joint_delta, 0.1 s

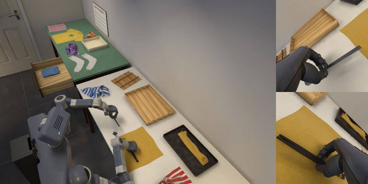R joints 18 54 -76 99 20 -93 67, 491 -11 817, 0 0 -100, 100 -1 0, 11, tips 15 32 124, 24 58 126, 6 58 126, -10 43 56, -22 42 51. L joints 73 83 -83 111 63 -69 40, 490 291 907, 0 0 -100, -100 -1 0, 5, tips 16 -35 124, 25 -55 126, 7 -56 125, -10 -42 56, -22 -42 51. Torso joints 486. Base. Camera 108 -763 2159, 38 65 -66, 86 -50 0

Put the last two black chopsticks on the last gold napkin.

R500500500500500500500489t502513496i499493497m500495497r500500500l500500500 L500500500500500500500495t502485495i497509496m500507497r500500500l500500500 B500500500
